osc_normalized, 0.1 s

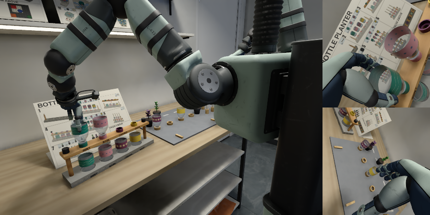R 388 -235 1133, 1 0 -100, 64 76 1, 81, tips 13 -10 103, 18 89 104, 3 90 105, -11 90 102. L 364 527 1000, 0 1 -100, -100 2 0, 58, tips 15 -4 105, 20 -74 105, 5 -74 105, -8 -36 47. Base. Camera -284 471 1218, 88 -38 -28, -41 -91 -5

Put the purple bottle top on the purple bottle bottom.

[0.000, 0.000, 0.000, 0.000, 0.000, 0.000, -1.00, 0.000, 0.000, 0.000, 0.000, 0.000, 0.000, 0.000, 0.000, 0.000, 0.000, 0.000, 0.000, 0.000, 0.000, 0.000, 0.000, 0.000, 0.000, -0.61, 0.000, 0.000, 0.000, 0.000, 0.000, 0.000, 0.006, 0.001, 0.000, 0.000, 0.002, 0.009, 0.000, 0.000, 0.000]
